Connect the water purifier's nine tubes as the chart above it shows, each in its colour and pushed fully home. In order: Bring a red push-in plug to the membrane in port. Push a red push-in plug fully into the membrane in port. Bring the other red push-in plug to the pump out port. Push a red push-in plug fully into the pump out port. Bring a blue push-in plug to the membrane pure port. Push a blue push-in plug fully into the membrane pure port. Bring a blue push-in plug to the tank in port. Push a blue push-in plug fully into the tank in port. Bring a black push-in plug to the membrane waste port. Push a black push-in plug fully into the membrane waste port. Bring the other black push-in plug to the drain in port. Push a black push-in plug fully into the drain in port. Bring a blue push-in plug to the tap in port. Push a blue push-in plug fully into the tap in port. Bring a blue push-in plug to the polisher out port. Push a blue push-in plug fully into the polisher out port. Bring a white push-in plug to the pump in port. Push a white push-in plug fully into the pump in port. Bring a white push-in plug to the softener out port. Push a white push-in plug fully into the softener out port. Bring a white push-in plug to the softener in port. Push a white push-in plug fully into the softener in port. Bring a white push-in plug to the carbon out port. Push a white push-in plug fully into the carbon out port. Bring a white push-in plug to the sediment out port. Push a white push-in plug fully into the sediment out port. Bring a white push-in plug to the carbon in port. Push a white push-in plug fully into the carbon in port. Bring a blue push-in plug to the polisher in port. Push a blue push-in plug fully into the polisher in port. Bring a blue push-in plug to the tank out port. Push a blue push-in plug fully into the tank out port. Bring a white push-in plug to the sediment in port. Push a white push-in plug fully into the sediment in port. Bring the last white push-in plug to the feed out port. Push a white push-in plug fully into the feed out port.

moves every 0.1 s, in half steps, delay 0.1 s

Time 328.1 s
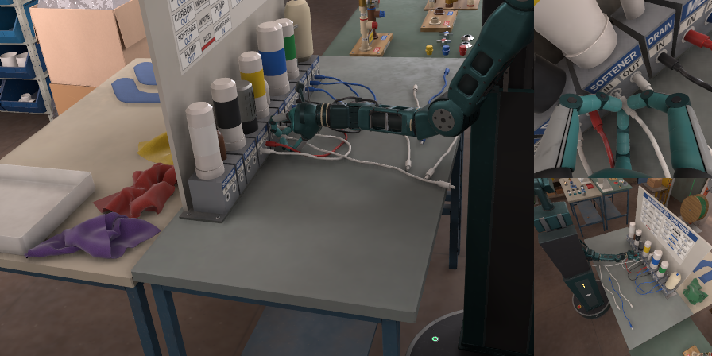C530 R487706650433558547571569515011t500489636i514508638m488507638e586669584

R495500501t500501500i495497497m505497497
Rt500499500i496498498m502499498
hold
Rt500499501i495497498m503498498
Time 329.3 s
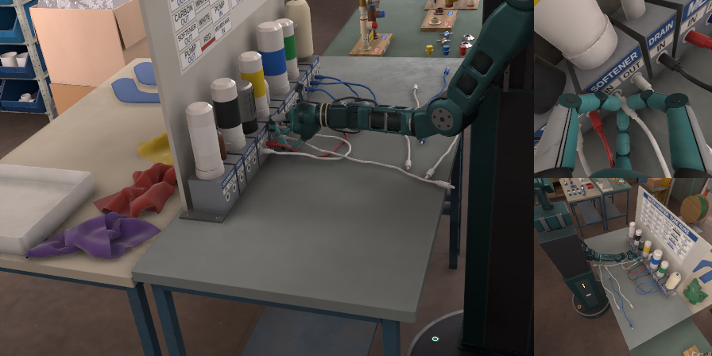C530 R487706651433558547571569515012t500488636i513508638m487507638e585668584

R495500501i491495494
Rm508496495
R495500501
Ri490494493
Rm509495495
Rm509495494
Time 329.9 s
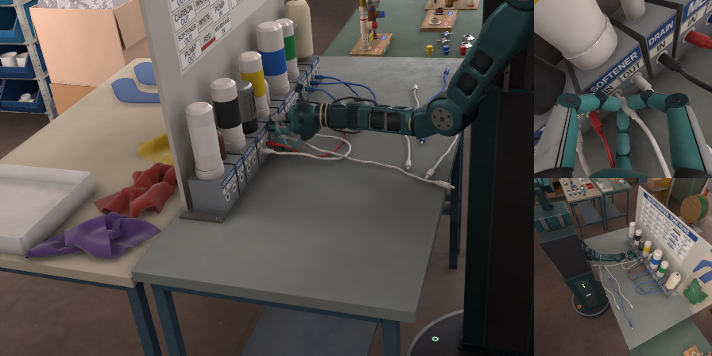C530 R487706651434558547571569515012t500488636i513507638m487507638e585668584

R493498500501496505500i489494492
R493496500502492513500m510494494
R493494500503488518500i488493491m510494493
R491492499502488520500
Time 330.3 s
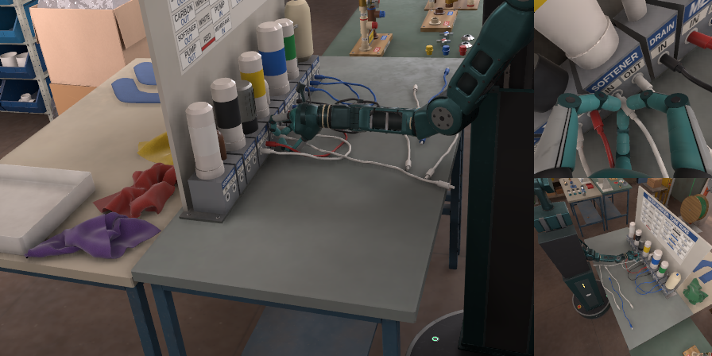C530 R486706651429554545566573517011t500488636i513507638m487507638e585668585

R493492500502492515500i487493491m511494493
Rm511494492
R493498500i487492490m512493492
R493498500
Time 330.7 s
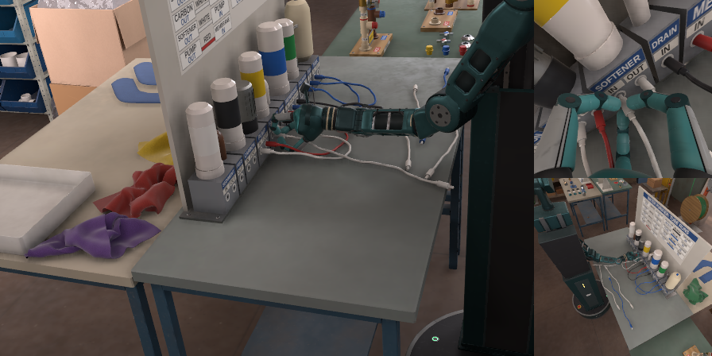C530 R486705650423547543560578521011t500488636i513507638m487507638e585667587

R493498500499498502500i489494492m509495493
R489498503500496504500t500501499i493496495m507496495
R484498504500496507500t500506496i488493491m512493491
R484498504501496505500t500511492i482490485m518490485
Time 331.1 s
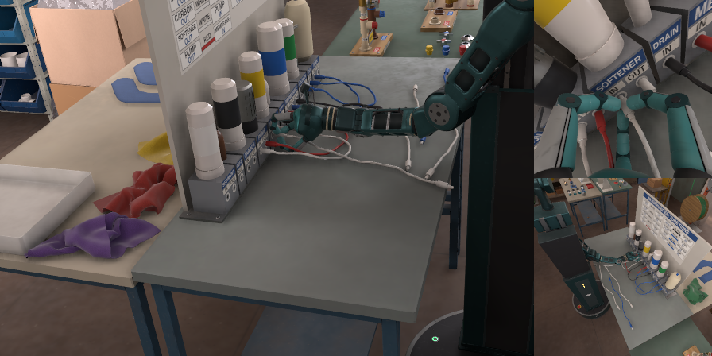C530 R485705651422546542558579522011t500488635i513507637m488507637e584667587

Rt500513491i479488482m521488482
Rt500510493i479488481
hold
R489500503i479488482
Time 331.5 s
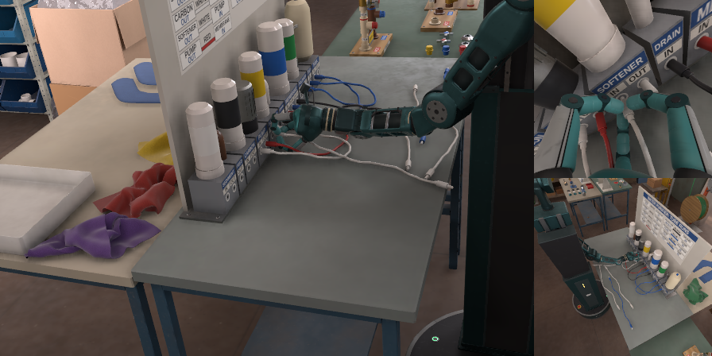C530 R485705651421544543557579522008t500492633i513507637m488507637e583666588

R489502503503494507500
R492506502505492515500m520488483
R488504505503494514500
R484504507t500508494i481489484m519489484
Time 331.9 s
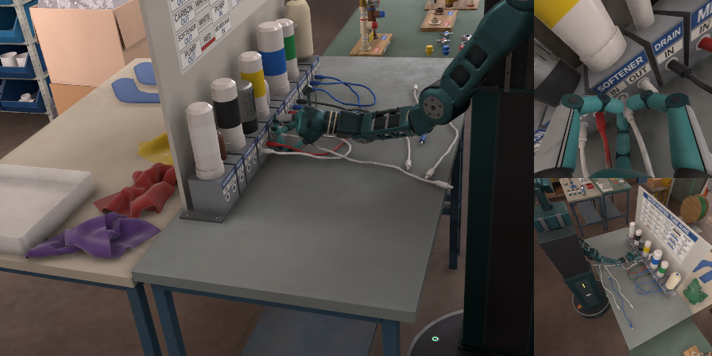C530 R485705651418538542551582526008t500492633i512507637m488507637e582664591

R482502508
Rm518489485
Ri482489485
Rt500507495
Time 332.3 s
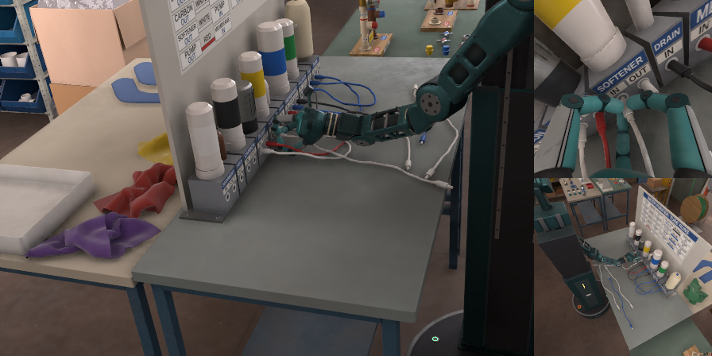C530 R485705651418537543551582526008t500492633i512507637m488507637e580663592

hold
hold
hold
R488502505500498500500t500506496i485491489m515491489
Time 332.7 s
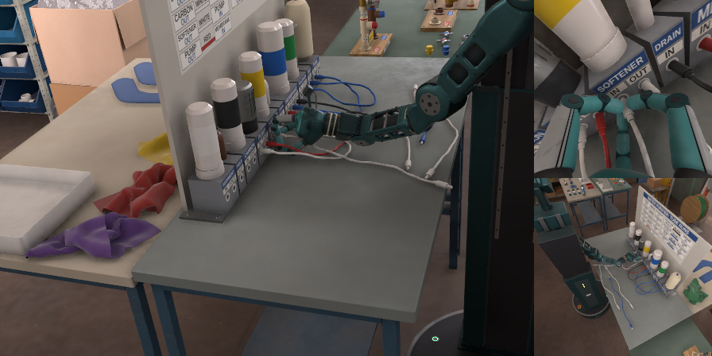C530 R485705651418537543551582526008t500492633i512507637m488507637e580663592

R489502503500500500500t500502498i494497496m506496496
Rt500499500i501500500m500500501
Rt500498500i501501500m499501500
R491500504t500497500i502501500m498501500
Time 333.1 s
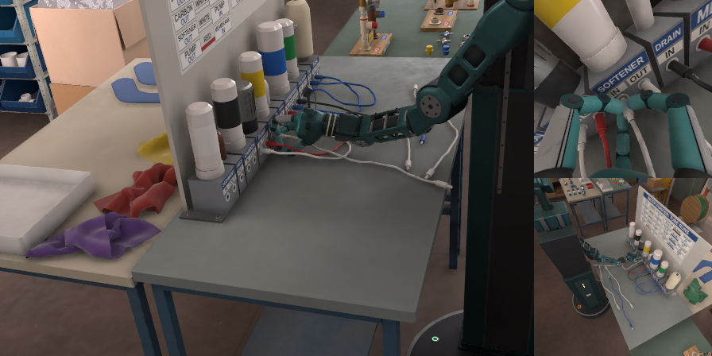C530 R484705651418537544551582526009t500492633i513507637m487508637e581663591

Rt500497500i503502500m498501499
Rt500494501i506503501m496502500
R493502503498498499500t500492502i507504501m495503499
R504504500497502493500t500493503i508504502m497502500
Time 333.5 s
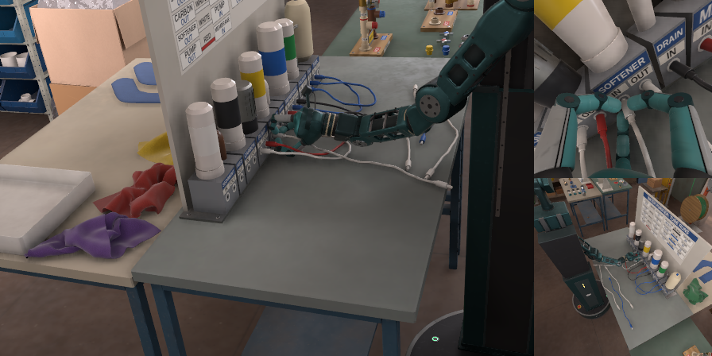C530 R484705651418537544551582526016t500487634i514508635m484509637e580663591

R515504498496508491500t500495502i508504502m499500499
R525506496495510488500t500497502i507504502
R527504497497510489500i506503502
R518500497499508495500
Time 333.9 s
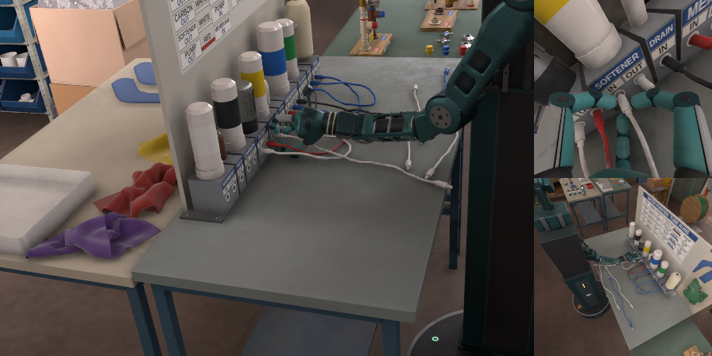C530 R487706650424544548558578521026t500480636i520511636m482510636e585668586

R508500498i501501501
Ri500500501
Ri498499501
Rt500503500i498499500m502499500
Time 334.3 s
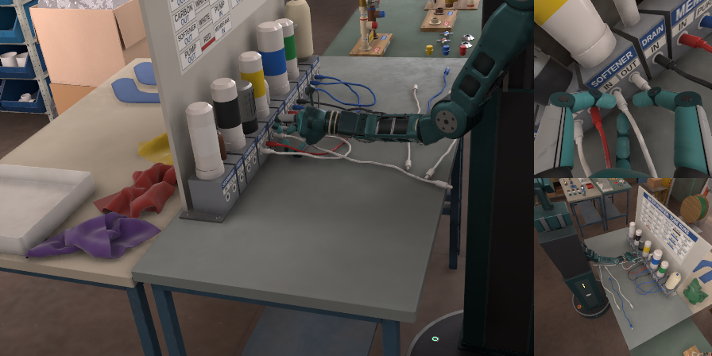C530 R489706650426545550560578519027t500480637i521512637m482510636e588669583

R500500500t500505500i495497499m504498500
Ri494497499
Rt500504500m504498500
Rt500504500i495497499m504498500
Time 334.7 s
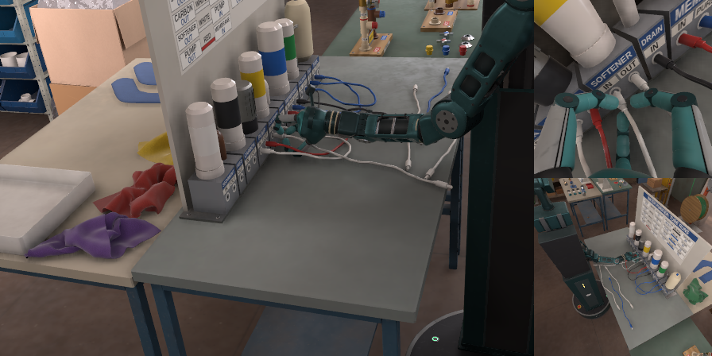C530 R489706650426545550560578519018t500485637i517510637m485509636e588669583

Rt500504500i495497499m504498500
Rt500504500i495497500m504498500
Rt500501500i496498500m504498500
Rt500502498i497498498m504498497
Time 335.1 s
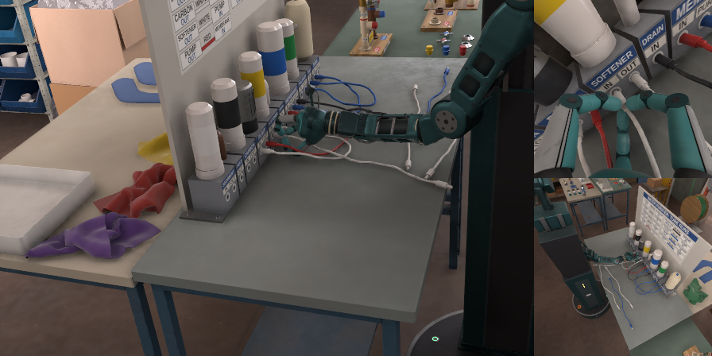C530 R489706650426545550560578519009t500489637i512507637m488507637e588669583

Rt500507494i491495492m510494491
Rt500512491i485491487m516491486
Rt500511493i486492489
Rt500511492i486492489
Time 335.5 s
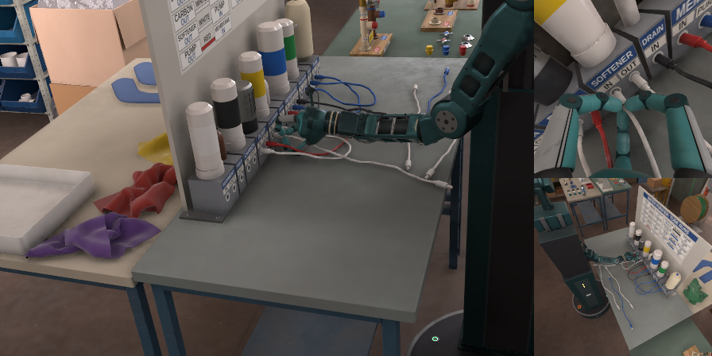C530 R489706650426545550560578519007t500490635i511506635m488507637e588669583

Rt500512492i484491487m518490484
Ri483490485
Rt500509494i486492488m515491487
R496500502t500506497i487493489m514492489
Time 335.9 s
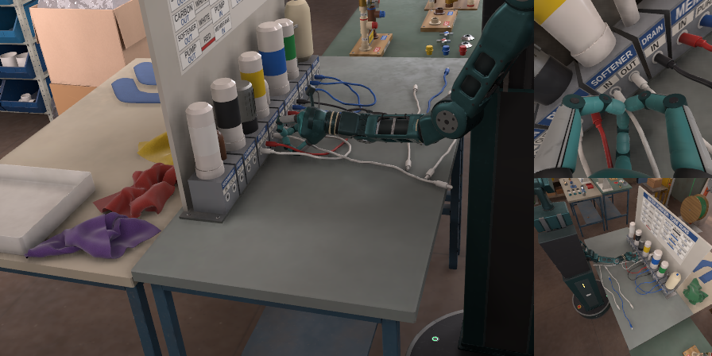C530 R489706650426545550560578519003t500494632i510506636m490506636e588670583

R493500503t500505498i488493491m513492490
R488500505i487493490
R483500506m514492489
R479498508m513492490
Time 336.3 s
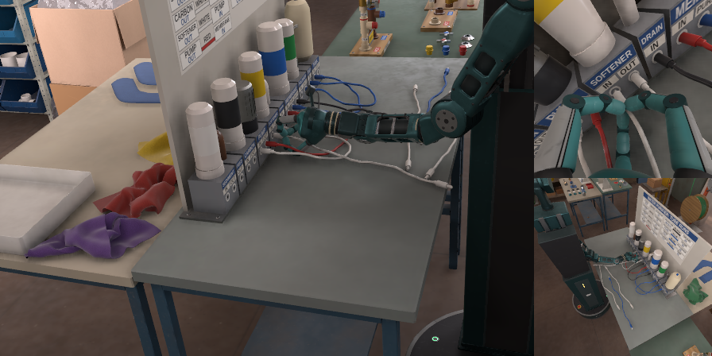C530 R489706650426545550560578519003t500494632i510506636m490506636e587669583

R472498511i488493491
R468498511
Rt500504499i489494492m512493492
Rt500501501i492495495m509495495
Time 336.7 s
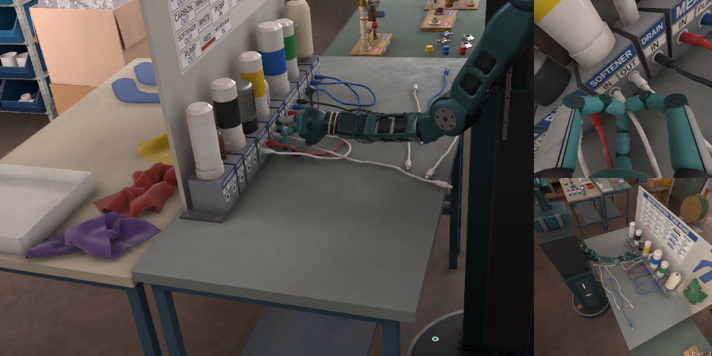C530 R489706650426545550560578518004t500494631i511506635m489506635e586668584

Rt500499503i495497498m506497498
Ri496498499m505497499
hold
hold
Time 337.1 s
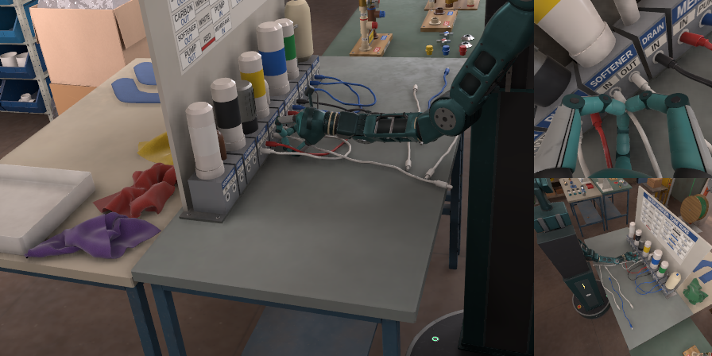C530 R488706650426545550560578519004t500494631i511507634m489506635e586668584

R479496508
R483496506
R477496507
R471496510
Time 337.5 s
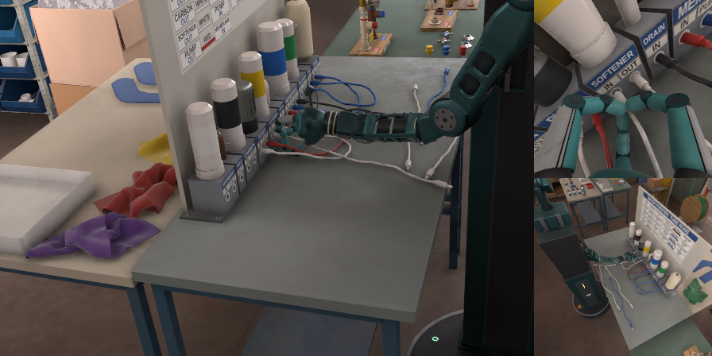C530 R488706650426545550560578519005t500495632i512507635m489507635e586669584

R471496510
R471496510
hold
hold
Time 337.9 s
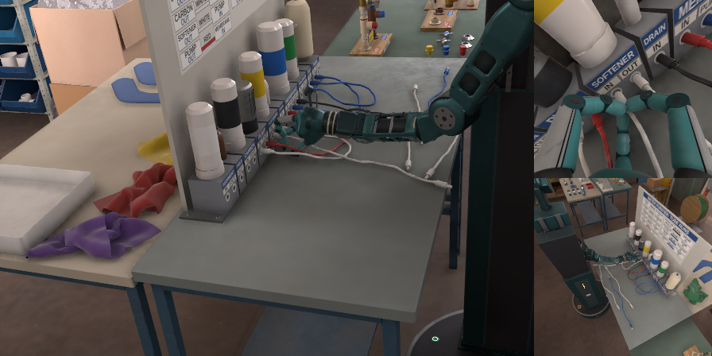C530 R488706650426545550560578518005t500495631i512507634m488507635e585668584

R480496507
R484496504
R477498507
R472496509
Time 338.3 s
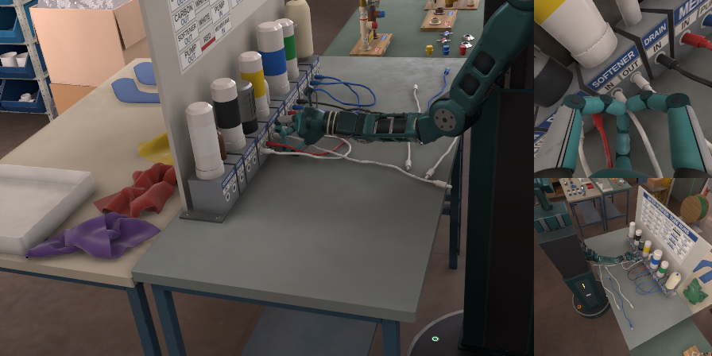C530 R488706650426545550560578519005t500495632i512507635m489507636e586669584

R471496510
R471496510
hold
Rt500498503
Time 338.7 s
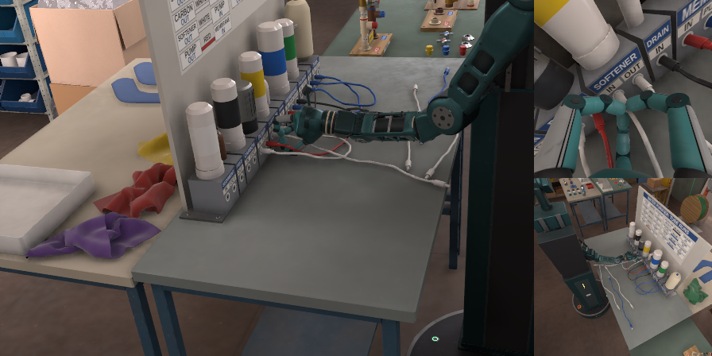C530 R487705650426545550560578519005t500495632i512507635m488507635e585668585

hold
hold
R498494499500498500500t500497503m505497498
R516486489497498501500t500493504i499499501m501499500
R532472477489502503500t500489503i503502500m496502500
